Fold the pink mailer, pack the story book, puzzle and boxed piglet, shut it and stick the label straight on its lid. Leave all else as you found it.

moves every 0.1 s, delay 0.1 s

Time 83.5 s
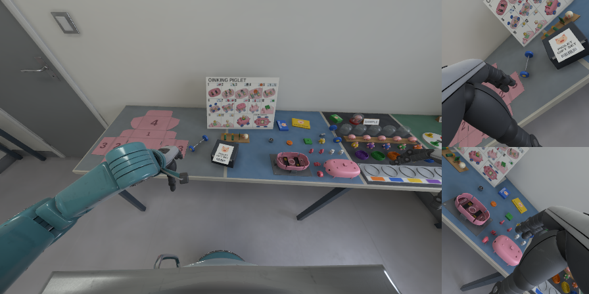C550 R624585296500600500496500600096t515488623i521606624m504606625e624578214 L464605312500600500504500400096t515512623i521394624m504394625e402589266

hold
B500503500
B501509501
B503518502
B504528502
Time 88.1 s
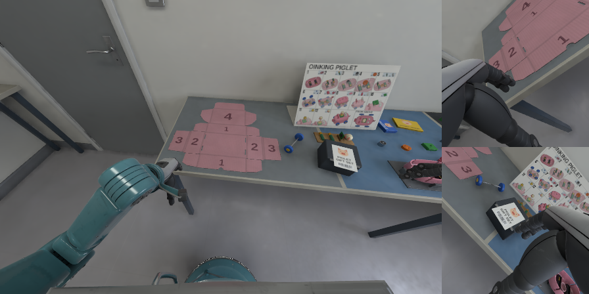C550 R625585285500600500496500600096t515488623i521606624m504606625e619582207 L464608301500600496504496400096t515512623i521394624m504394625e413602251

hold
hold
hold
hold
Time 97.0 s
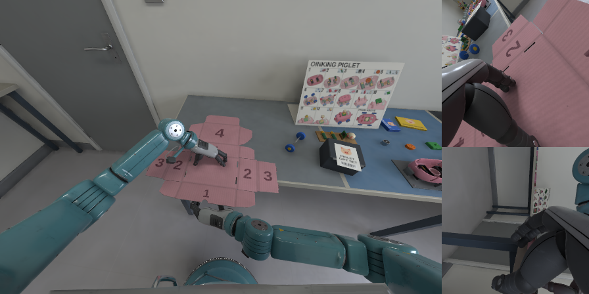C550 R490632297483567573402484492059t515510624i521584625m505584625e593601258 L489627335503600508400503498096t515514622i521392624m505395625e421588278

R498471513500501494500 Lt500497501i500501500
R498472516499501492500m498501500 Li500503501
R499474520499501493500m498502500
R501478524500502494500 Lt502497501m499497501
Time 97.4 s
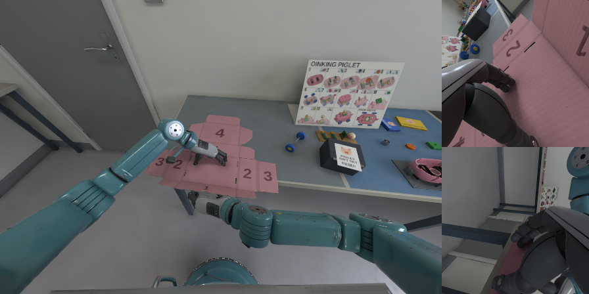C550 R489621302490568572400494493059t517510624i521584625m505583625e589597269 L489626335503600508400503498096t513514622i521394624m504394625e421588278

R503484530500504495500m498503500 Lt503496501
R503491533500504496500t495499500
R504499534501503498500t492499500 Lt504497501m502499501
R504504531t491499500
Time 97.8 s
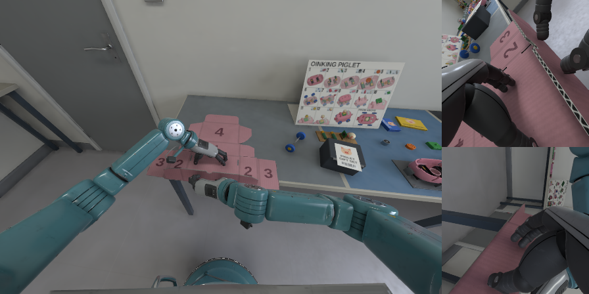C550 R490617312497569573400499497060t521510624i521584625m503585625e587593275 L489627335502600508400502497096t513512623i521394624m501392625e421588278

R503505520t491499500m501499500 L499510497t505498501m503501501
R503501507t493499499 Lm504501501
R505490495 Lt505498501m504501501
R508479487 Lm505502501
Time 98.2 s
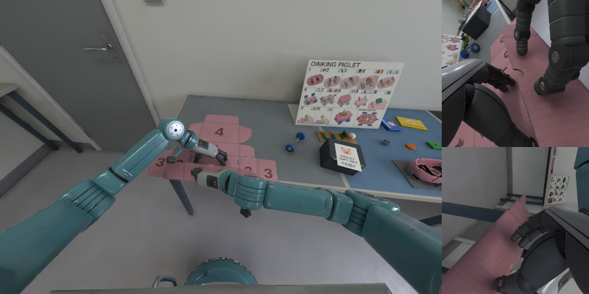C550 R491617318498568573400500497060t512510624i521584625m504585625e587591277 L489627335502600508400503497096t514512623i521394624m501392625e421588278

R510473483t499499500e508492504 Lt505498501m505502501
R510475483t501499500 Lt506498501m505503501
R506485490t502500501
R502496497t504500501 Lt505498500m505503500
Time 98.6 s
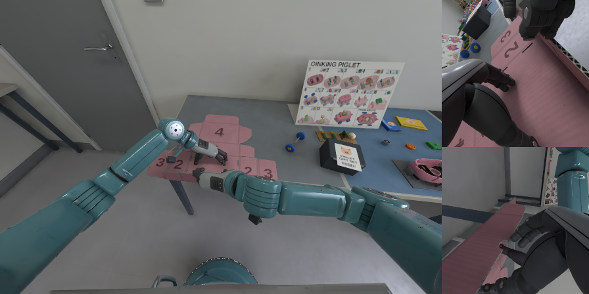C550 R495607311498568573400499497061t511509624i521584625m504585625e590589279 L489627335502600508400503497096t515512623i521394624m503392625e421588278

Lt505498500m505504500
Lm504504501
Lt506497501
Lt506496501m502505502
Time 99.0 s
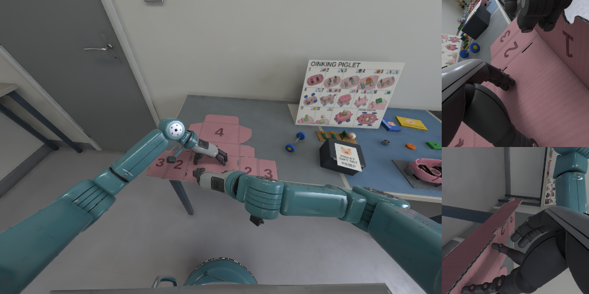C550 R495606311498568573400500497061t515509625i521584625m504585625e590589279 L489627335502600508400502497096t515512622i521394624m506392625e421588278

Lt506496501
Lt506495501m501505502
Lt506496500m501506501
hold
Lt507497500m500507501
Lt504497501m500507502
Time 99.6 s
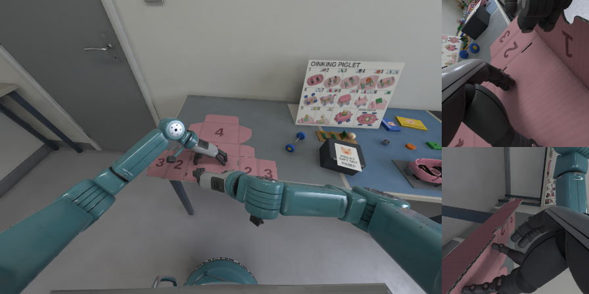C550 R495606311498568573400500497061t515509625i521584625m504585625e590589279 L488627335502600508400502498096t516511622i521394624m505392625e421588278

Lt505497501m500508502
Lt507497501
Lt506496501
Lm500508502
R502500501498502500500 Lt505496501
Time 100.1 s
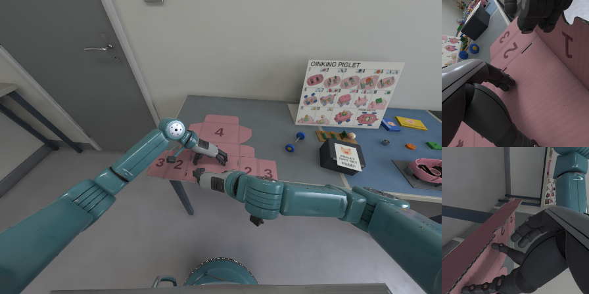C550 R495606311498568573400500497061t515509625i521584625m504585625e590589279 L489627335502600508400502498096t516512622i521394624m505392625e421588278

R511497502493509505500
R521493504488518510500
R527492505485522511500 Lm501509502
R527493507484523511500
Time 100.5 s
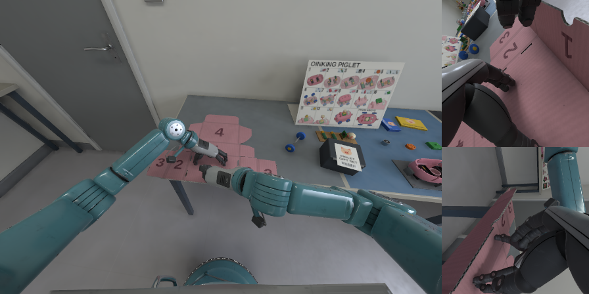C550 R503604312504579561402490520061t515509625i521584625m504585625e593590276 L489627335502600508400502498096t516512622i521394624m504393625e421588278

R526495509485523512500
R525496511485523512500
R524497513485523512500
R523497515485523511500 L498509498t504496500m500509502
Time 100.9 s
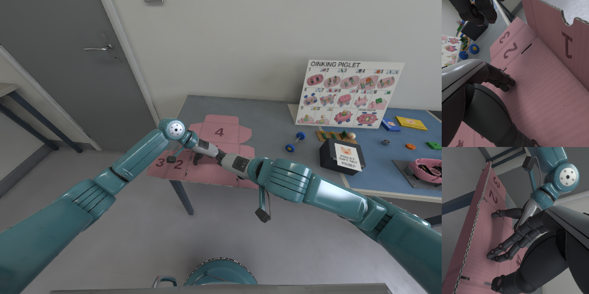C550 R513603315507590542415483550061t515509625i521584625m504585625e595591273 L489627335502600508400502498096t516512622i521394624m504393625e421588278

R523498516484522511500e505498498 L497501498m500510502
R522498517484522512500e504498499 L497492496
R521499518485523512500e502499499 L497490487500501501500t500500501
R521500518485523512500e500501499 L497492476501503501500t496503501m500497499
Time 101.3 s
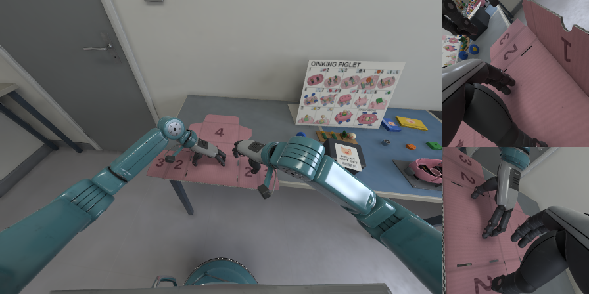C550 R522602320501598518439486578061t515509625i521584625m504585625e597590271 L488624333501600507400501498095t520508622i521394624m504401627e420587278

R521501519485522512500e499501499 L496497468502505500500m500493499
R521501520486522512500 L496500468502505500500t497502500m500492498
R520501521486522513500 L497505474501504500500
R520503521486523513500 L498509483501503500500
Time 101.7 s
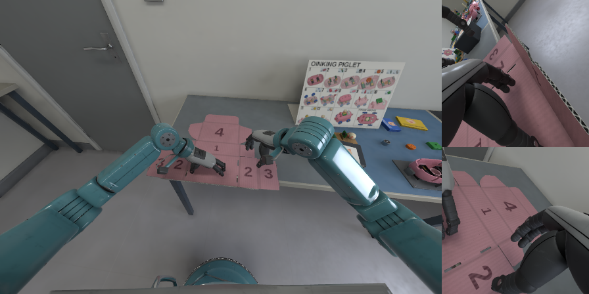C550 R531602329483598495474500597061t515509625i521584625m504585625e597591271 L487624320501599510400501505096t516512623i521394624m504394625e413590271

R520505522487523514500 L499510490506501499500
R520505523488522515500 L499509494512500498500
R519505523488522515500 L499508495515500498500
R518506524489522515500 L499507496516500498500
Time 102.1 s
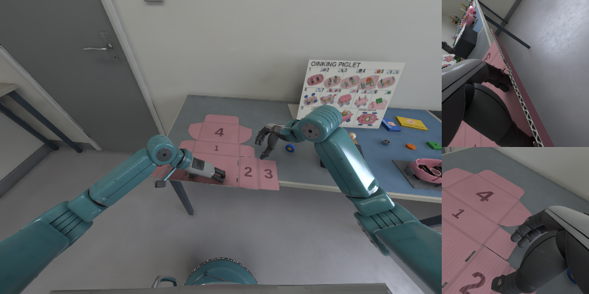C550 R537604337462592486501515599061t515509625i521584625m504585625e596592270 L487627317503598522400502506096t515512623i521394624m504394625e410593266

R517508525489522516500 L500506497513501499500
R515509525490522517500 L500504498508501500500
R513510525490522516500 L500503499503500500500m500500501
R510512525490522516500
